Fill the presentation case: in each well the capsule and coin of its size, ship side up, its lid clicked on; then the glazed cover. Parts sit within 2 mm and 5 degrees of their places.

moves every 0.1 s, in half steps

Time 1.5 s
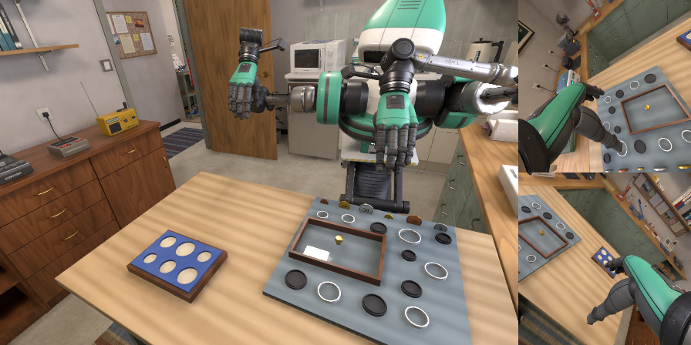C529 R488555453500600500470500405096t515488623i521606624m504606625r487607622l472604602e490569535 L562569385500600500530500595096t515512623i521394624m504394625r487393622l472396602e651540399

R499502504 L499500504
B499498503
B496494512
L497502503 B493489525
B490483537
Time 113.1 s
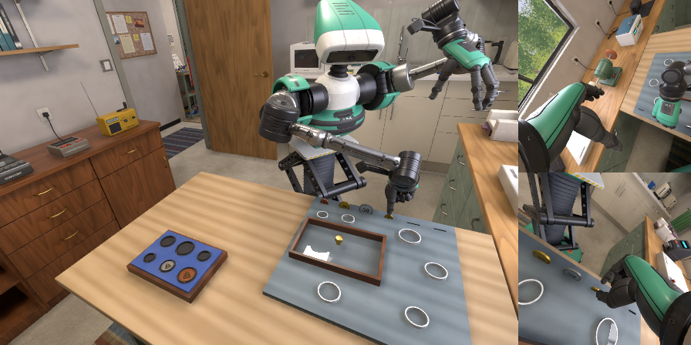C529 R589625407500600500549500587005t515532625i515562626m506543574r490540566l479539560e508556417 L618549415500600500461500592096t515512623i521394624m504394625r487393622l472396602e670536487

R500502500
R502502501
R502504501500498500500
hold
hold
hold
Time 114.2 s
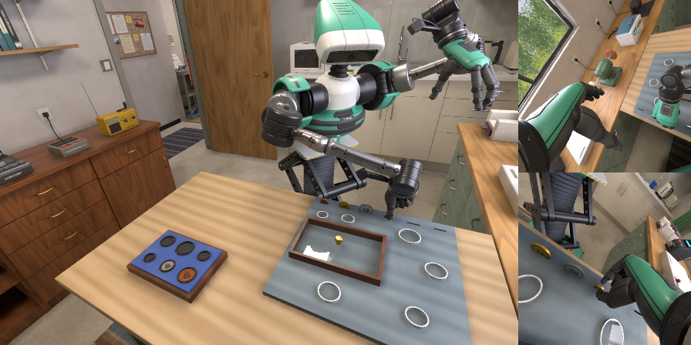C529 R589631407500600500547500588005t515532625i515562626m506543574r490540566l479539560e509559417 L618549415500600500461500592096t515512623i521394624m504394625r487393622l472396602e670536487

R500508500
hold
hold
hold
Rt501506500i501494500
R499502502
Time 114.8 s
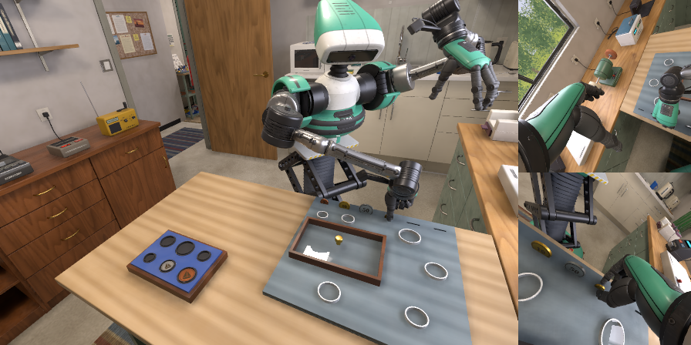C529 R590632407500600500547500588001t515535625i516559626m506543574r490540566l479539560e510560417 L618549415500600500461500592096t515512623i521394624m504394625r487393622l472396602e670536487

Rt500506500i501493500
Rt500506500i501493500
Rt500503499
Rt500505498i501494498l500500499
Rt500509496i501492496m500500497r500500497l501500498
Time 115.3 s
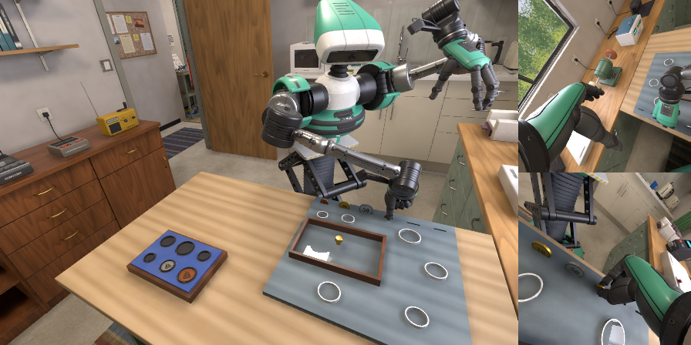C529 R589632407500600500547500588000t515537625i517552626m506543574r490540566l478539559e509560417 L618549415500600500461500592096t515512623i521394624m504394625r487393622l472396602e670536487

Rt501514495i501491496l501500497
R500500500i501492496m500500497r500500497
R498496499t501513495i501492496m500500497r500500497l501500497
R496482499500502500500i501493496m500500497r500500497e498482501
R494462498500504500500m500500497r500500497l500501498
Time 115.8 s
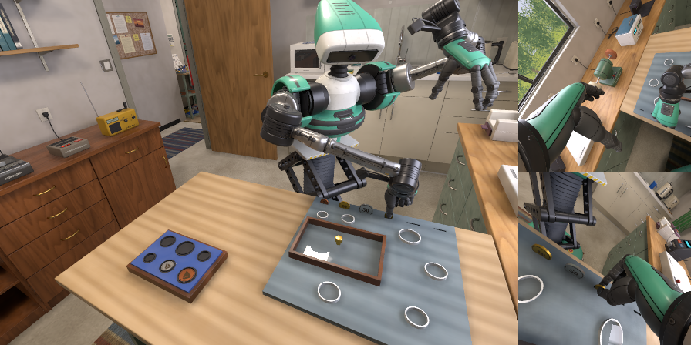C529 R589629407500600500548500588000t515539624i516553626m506543569r490540561l479539555e509558417 L618549415500600500461500592096t515512623i521394624m504394625r487393622l472396602e670536487

R473454494502512499500i502491496m500500497r500500497l500500498
R436464489507524498500
R409478483508534494500t502510497i502489496m500500497r500501498l500501498e395494531
R399486482508538494500e387498544
R399490482508538494500e393510550
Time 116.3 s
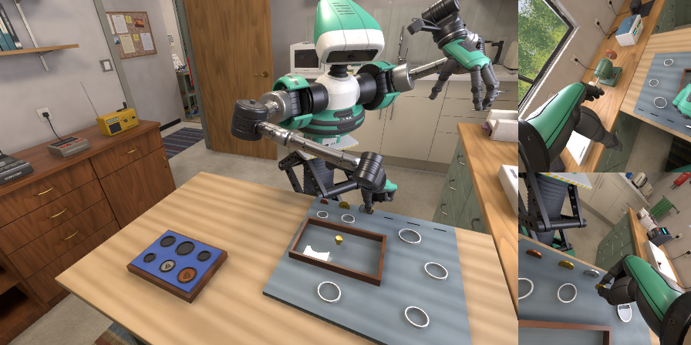C529 R569621404505600505569493572000t515540624i517554626m506544565r490540558l479540552e488555424 L618549415500600500461500592096t515512623i521394624m504394625r487393622l472396602e670536487

R399494482508536494500m500501498r500501499l500501499e399516558
R399496482509536492500e405522566
R399494482507536492500e411520574
R396498484506538493500r499501499l500501499e423524575
R397498482504538493500
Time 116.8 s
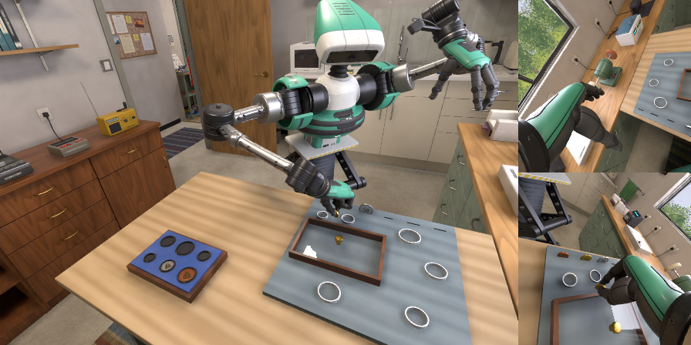C529 R542619399515599507588483544000t515540624i517554626m506545563r490542556l478542551e464561442 L618549415500600500461500592096t515512623i521394624m504394625r487393622l472396602e670536487

R399500482505536491500
R398500484505536491500
R398500484505536491500
R397500482502536492500
R397500482500538492500
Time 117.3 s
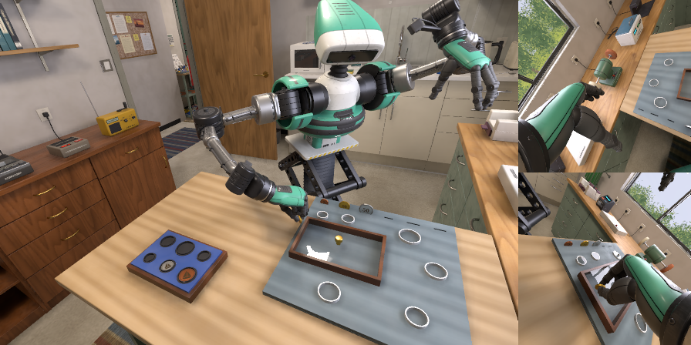C529 R515618395526596503596474511000t515540624i517554626m506545563r490542556l478542551e451569462 L618549415500600500461500592096t515512623i521394624m504394625r487393622l472396602e670536487

R398502484500538492500e481526563
R398502484501536490500e487528559
R398502484501536490500
R398504484498538491500
R398504484498538491500
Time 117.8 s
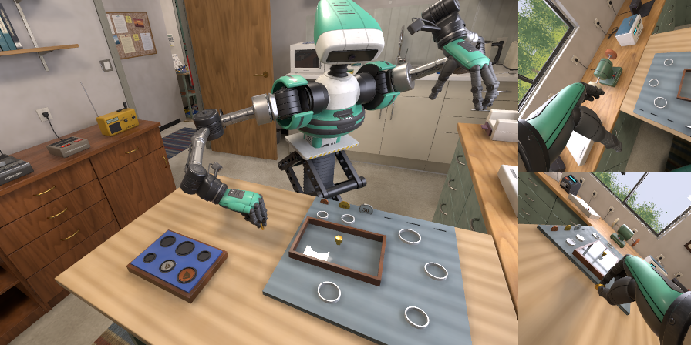C529 R490619391534594493592465481000t515540624i517554626m506545563r490542556l478542551e448575478 L618549415500600500461500592096t515512623i521394624m504394625r487393622l472396602e670536487

R398502484497538491500
R398504484496536493500
R400504485496536493500t503510497r500501499
R400504485496538493500
R398506484494538492500
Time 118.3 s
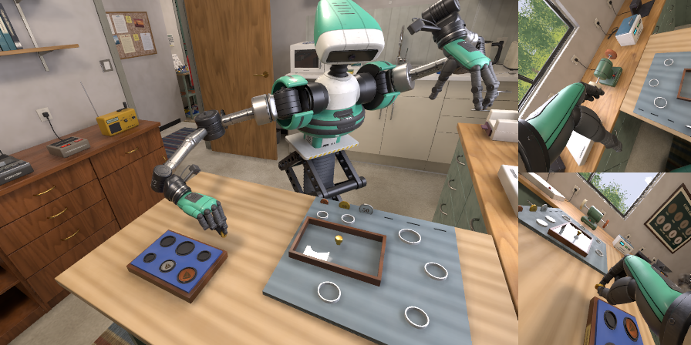C529 R463619387537590478577457453000t515540624i517554626m506545563r490543556l478542550e447578485 L618549415500600500461500592096t515512623i521394624m504394625r487393622l472396602e670536487

R398506484493538494500e503516511
R400506485493538494500e503518505
R400508485493538494500e506524502
R402508486492538493500e507526498
R400508485491538495500e509530490
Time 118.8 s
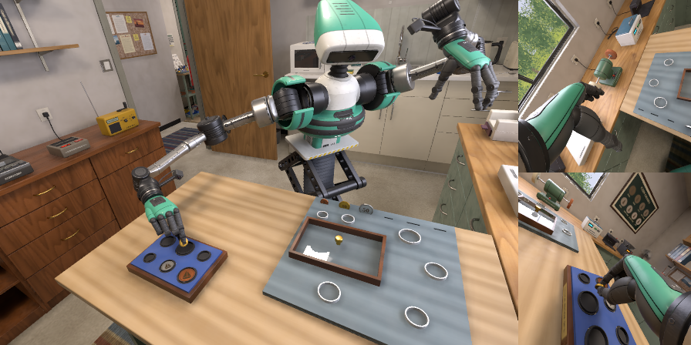C529 R433620382532585458550447432000t515540624i517554626m506545563r490543555l478542550e449583485 L618549415500600500461500592096t515512623i521394624m504394625r487393622l472396602e670536487

R404510486490536497500e509528484
R410512486492534498500
R424514488492530498500
R441514489494524498500
R462514493496516499500
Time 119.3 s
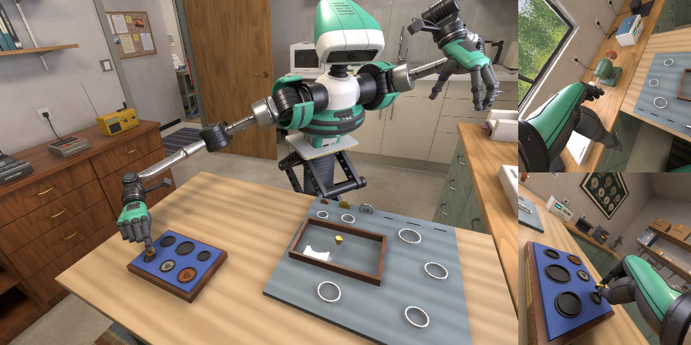C529 R413623379522581446529441424000t515540624i517554626m506545563r490543555l478542550e450588480 L618549415500600500461500592096t515512623i521394624m504394625r487393622l472396602e670536487

hold
R496504499499502502500
hold
hold
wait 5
R501506504
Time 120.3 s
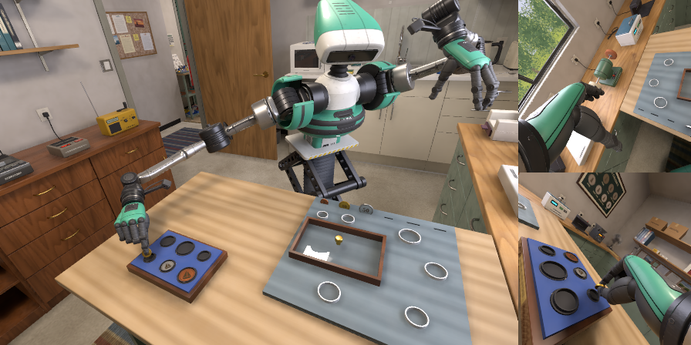C529 R412623378520581445528441424000t515540624i517554626m506545563r490543555l478542550e451588479 L618549415500600500461500592096t515512623i521394624m504394625r487393622l472396602e670536487

R500512506
R501514504
R501512498
R502510494
R502506492
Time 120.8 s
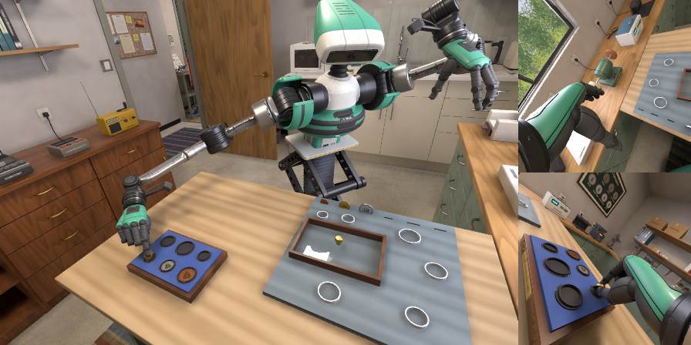C529 R412626378521581445528441424000t515540624i517554626m506545563r490543555l478542550e451589479 L618549415500600500461500592096t515512623i521394624m504394625r487393622l472396602e670536487

R502502494
hold
hold
hold
Rt502505499i501494498
Rt500499500i500499500
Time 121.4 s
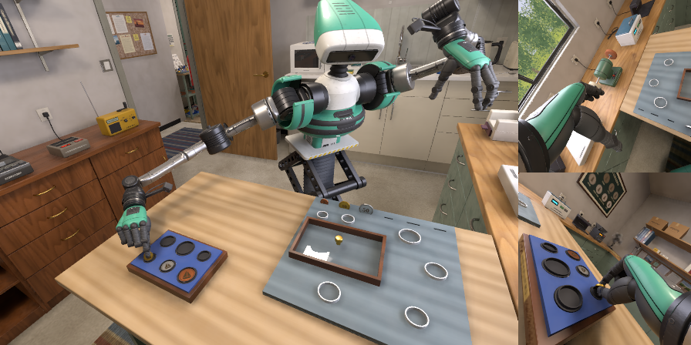C529 R412626378520581445528441424000t515540624i517554626m506545563r490543555l478542550e451589478 L618549415500600500461500592096t515512623i521394624m504394625r487393622l472396602e670536487

Ri500501500
Rt500499500i500502500
Rt500499500i500502500
Rt500498500i499503500
Rt500495500i499505500m500500503r500499504l500498503
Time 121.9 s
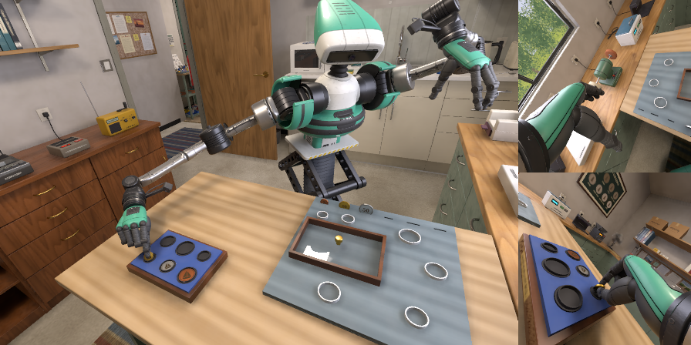C529 R412626378520581445528441424000t515537624i516557626m506545563r490543555l478542550e451589478 L618549415500600500461500592096t515512623i521394624m504394625r487393622l472396602e670536487

Rm500500505l500499503
Rm500497506r500498507l501498506
Rt500498500m500499506r500499504l501499503
Rt500498500m500501504
Rt500497500m500501504r500500502l500500502
